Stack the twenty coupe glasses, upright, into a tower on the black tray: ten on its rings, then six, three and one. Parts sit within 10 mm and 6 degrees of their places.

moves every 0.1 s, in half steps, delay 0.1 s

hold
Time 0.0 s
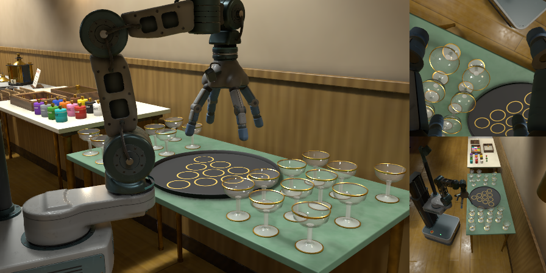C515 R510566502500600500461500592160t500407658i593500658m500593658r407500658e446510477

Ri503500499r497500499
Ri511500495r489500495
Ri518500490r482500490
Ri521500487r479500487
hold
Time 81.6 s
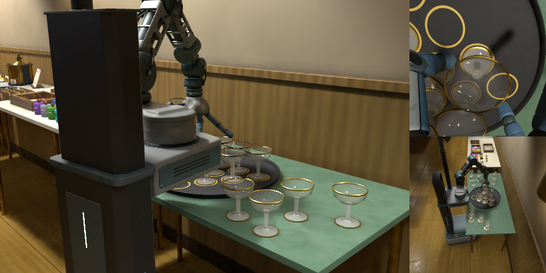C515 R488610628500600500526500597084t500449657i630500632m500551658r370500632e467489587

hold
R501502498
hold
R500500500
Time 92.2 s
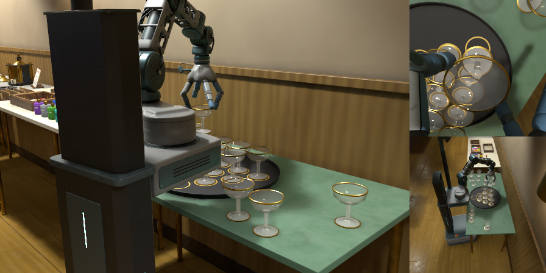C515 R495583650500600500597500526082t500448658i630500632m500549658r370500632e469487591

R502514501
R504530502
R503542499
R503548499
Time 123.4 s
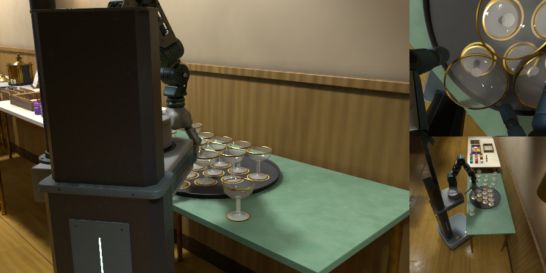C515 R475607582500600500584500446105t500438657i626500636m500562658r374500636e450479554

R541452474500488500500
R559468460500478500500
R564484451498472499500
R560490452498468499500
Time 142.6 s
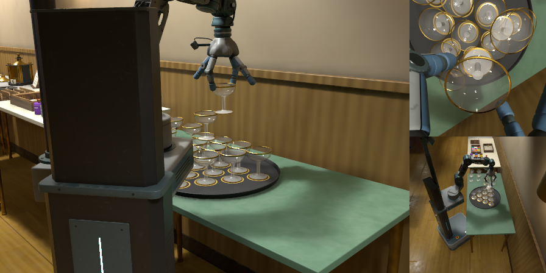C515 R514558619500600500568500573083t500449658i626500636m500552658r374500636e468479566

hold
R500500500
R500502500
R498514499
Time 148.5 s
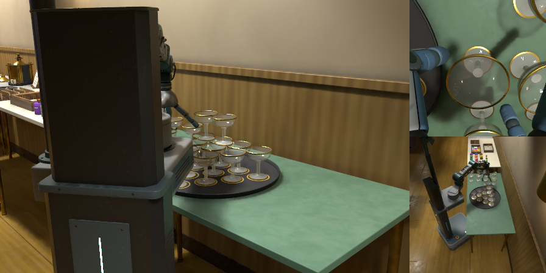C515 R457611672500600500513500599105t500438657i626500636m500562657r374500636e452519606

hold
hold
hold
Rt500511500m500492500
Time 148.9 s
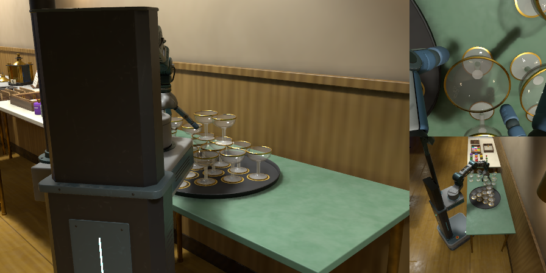C515 R457612672500600500512500599105t500438657i626500636m500562657r374500636e451519606

hold
Rm500492500
Rm500494500
Rm500494500
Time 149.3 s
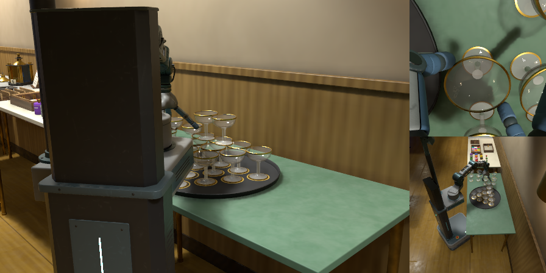C515 R457612672500600500512500599087t500448657i626500636m500554657r374500636e451519606

Rm500494500
Rm500494500
Rm500494500
Rt500502501m500494500
Rt500503500m500493499
Rt500504500m500492499
Rt500505499
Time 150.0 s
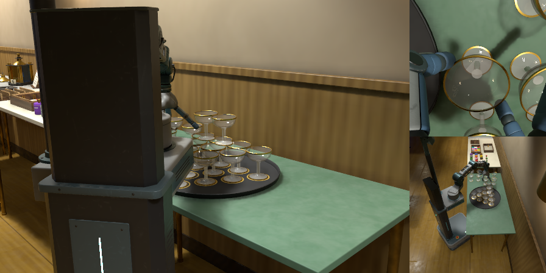C515 R457612672500600500512500599082t500448658i626500636m500549658r374500636e451519606

R500498500
R500490500
R503476499
R504452495
R506430492500498500500
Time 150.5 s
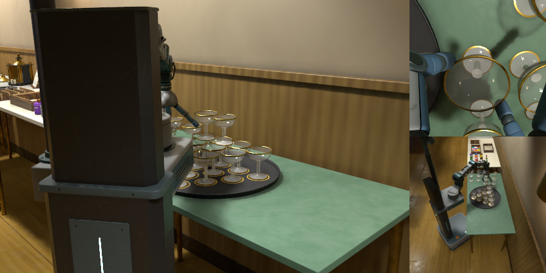C515 R458607672500600500512500599082t500448658i626500636m500549658r374500636e451516605

R514414478500496500500
R523406462499494502500
R530404450499486502500
R534408441498478499500e502430444
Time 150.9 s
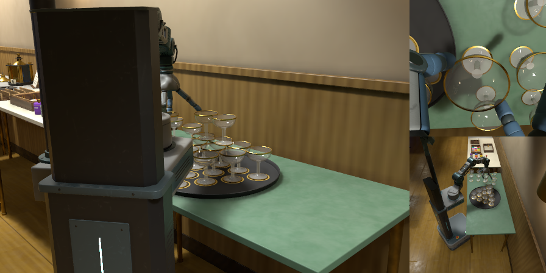C515 R462588665500600501507499600082t500448658i626500636m500549658r374500636e453501596

R536412437498474499500e502436440
R536412437498474499500
R537412438498472499500
R538414436498472499500
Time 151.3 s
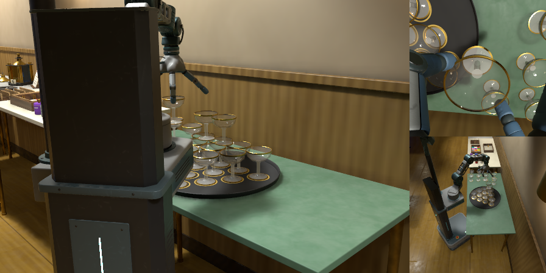C515 R469570652500600501487499599082t500448658i626500636m500549658r374500636e453488583

R542422431498470499500
R546434424497466501500
R550454419497464501500
R551476415498462499500
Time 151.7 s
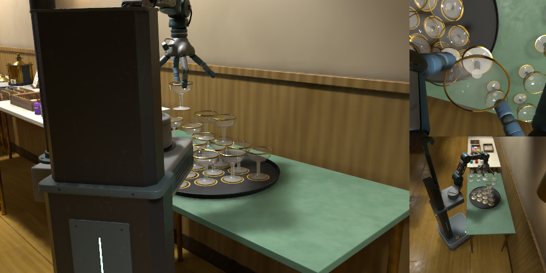C515 R478556637500600501464499593082t500448658i626500636m500549658r374500636e454479569

R551492417498462499500
R547502420498466499500
R542508431498476499500
R534512445498484499500
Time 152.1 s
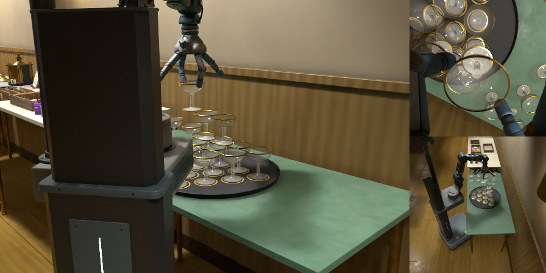C515 R488556620500600501443499582082t500448658i626500636m500549658r374500636e455474558

R522512464
R514508478498498499500
R505504489
R502500496
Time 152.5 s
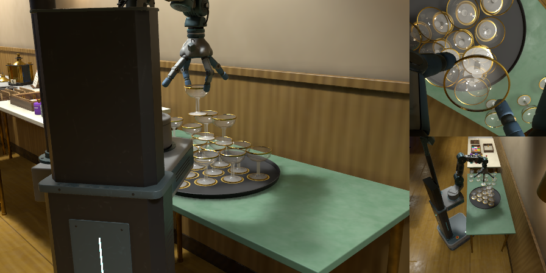C515 R491558614500600500440500580082t500448658i626500636m500549658r374500636e455473555

hold
hold
R500514500
R499528502
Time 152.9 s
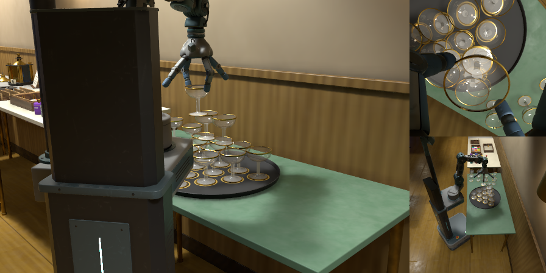C515 R491559614500600500440500580082t500448658i626500636m500549658r374500636e455474555

R497540501
R500550500e501508518
R501572498
R500590500
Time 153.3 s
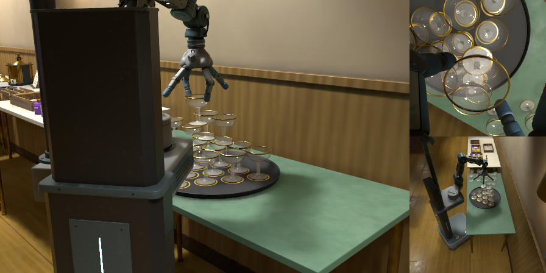C515 R491570614500600500440500580082t500448658i626500636m500549658r374500636e456475559

R500580500
R500558500
R498534499
R498522499
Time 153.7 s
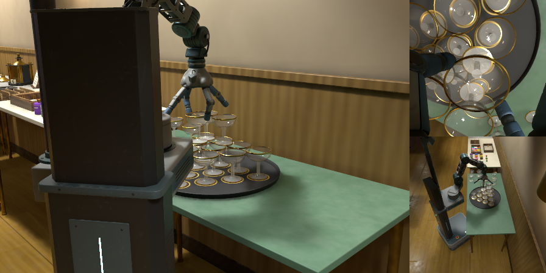C515 R491584615500600500440500580082t500448658i626500636m500549658r374500636e459478565

R500512500
R500506500
R501502498
hold
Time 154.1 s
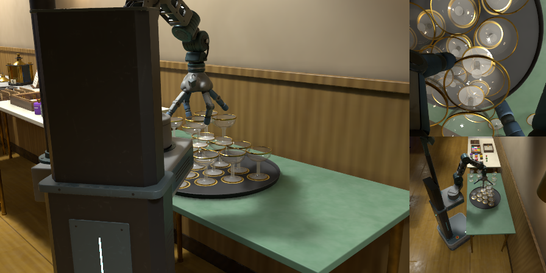C515 R491586615500600500440500580082t500448658i626500636m500549658r374500636e460478565

R500500500
hold
Rt500488500m500508501
Rt500487500
Rt500486500
Rt500495500m500506500
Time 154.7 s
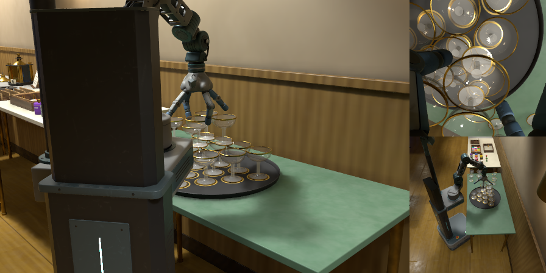C515 R491586615500600500440500580098t500437658i626500636m500555659r374500636e460478565

Rt500501500m500505499
Rt500504500m500504499
Rm500504499
hold
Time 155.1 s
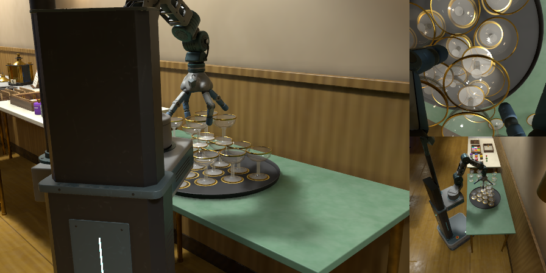C515 R491586615500600500440500580104t500437658i626500636m500560658r374500636e460478565

hold
hold
R500490500
R497474501
R490458504
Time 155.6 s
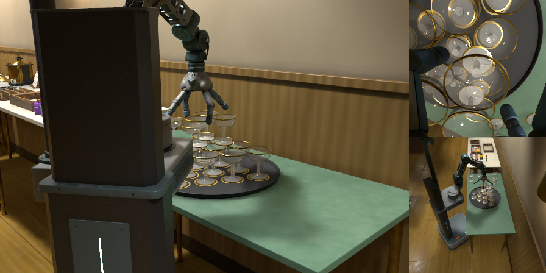C515 R491584615500600500440500580106t500437658i626500636m500562658r374500636e459477564

R476450509500498500500
R450462520500492500500
R425480529499484502500
R409494535500474500500
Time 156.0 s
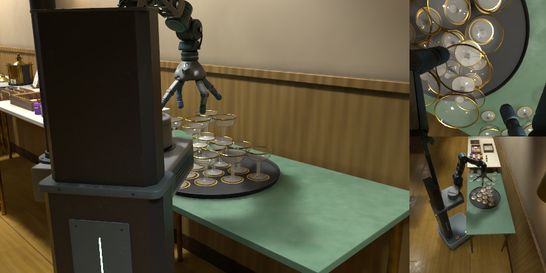C515 R481576618500600500436500576106t500437658i626500636m500562658r374500636e453476562

R404504537500468500500
R402512536500464500500
R404520537499464502500
R404526537499464502500
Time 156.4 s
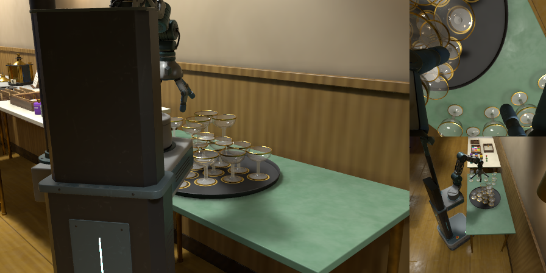C515 R461578626500600500419501558106t500437658i626500636m500562658r374500636e446477565

R404530537502464501500
R404530537502464501500e456522531
R404530537502464501500
R404530535500464500500
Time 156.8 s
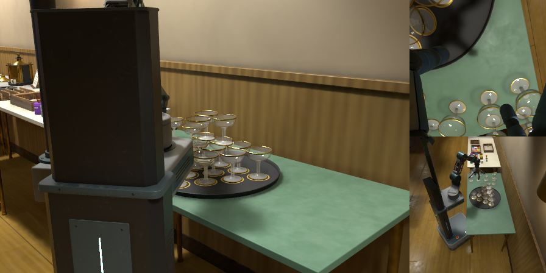C515 R440584634500600500406500535106t500437658i626500636m500562658r374500636e438482573

R404530535502464501500
R406532536502464501500
R404532535502464501500
R404534535500464500500
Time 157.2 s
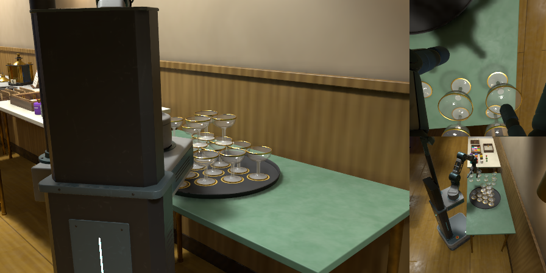C515 R420591642500600500400500508106t500437658i626500636m500562658r374500636e429489581

R406536536502466501500
R413536535502474501500
R425532529501484503500
R448522521501492503500
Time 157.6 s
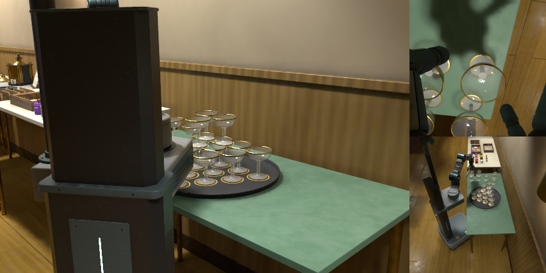C515 R401598649500600499401500489106t500437658i626500636m500562658r374500636e420499588

R469514513
R487506505
hold
hold
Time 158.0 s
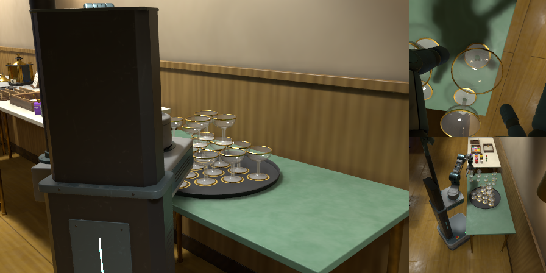C515 R397600650500600500401500488106t500437658i626500636m500562658r374500636e418502590

hold
hold
R500518500
R500538500
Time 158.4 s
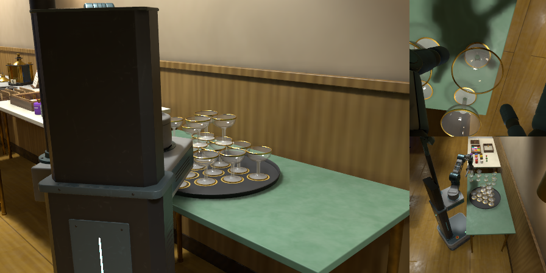C515 R397602650500600500401500488106t500437658i626500636m500562658r374500636e418503590

R501546503
R502542501
R500530500
R500520500
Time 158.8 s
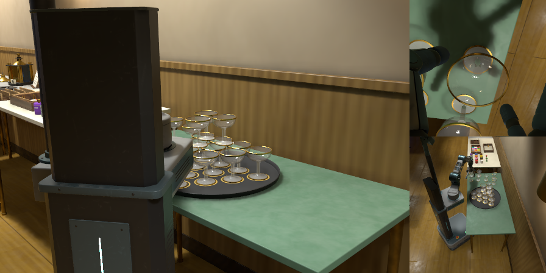C515 R397610650500600500401500488106t500437658i626500636m500562658r374500636e417507593

R499510502
hold
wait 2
Rt500511500m500492500
hold
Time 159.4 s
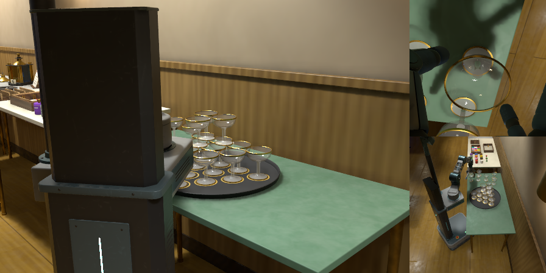C515 R397612651500600500401500488105t500438658i626500636m500562658r374500636e417508593

Rm500492500
Rm500493500
Rt500502500m500493500
Rt500503499m500494500
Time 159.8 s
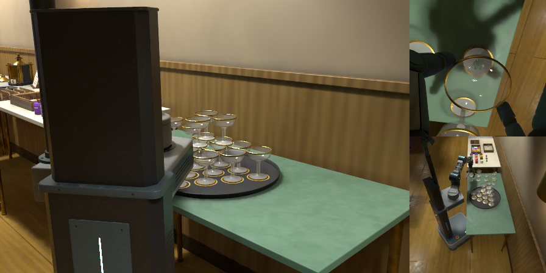C515 R397612651500600500401500488086t500448658i626500636m500553658r374500636e417508593

Rm500493500
Rt500504498m500492499
hold
Rt500505499m500492499
